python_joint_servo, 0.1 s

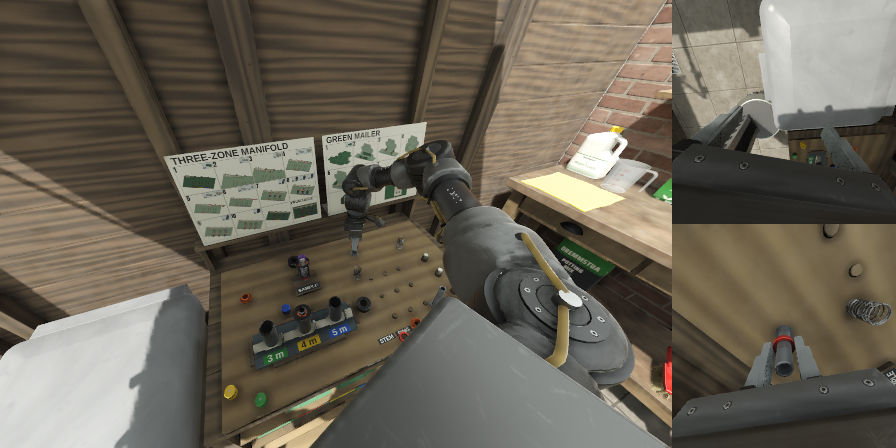R joints 92 51 -123 70 -61 11 -109, 540 -525 70, 0 0 -100, -66 75 0, 29. L joints 141 46 -132 121 -71 27 -150, 440 352 347, 0 0 -100, 80 -60 0, 110. Torso joints 816. Base. Camera 114 -56 692, 58 -51 -64, -66 -75 0
right.servo_j([1.598, 0.889, -2.143, 1.227, -1.057, 0.191, -1.905])
right.gripper.move(0.029)
left.servo_j([2.458, 0.801, -2.305, 2.105, -1.242, 0.476, -2.625])
left.gripper.move(0.110)
torso.move(0.816)
base.move(0.000, 0.000, 0.000)

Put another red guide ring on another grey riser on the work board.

right.servo_j([1.526, 0.868, -2.140, 1.183, -0.995, 0.183, -1.910])
right.gripper.move(0.024)
left.servo_j([2.459, 0.803, -2.306, 2.107, -1.242, 0.475, -2.625])
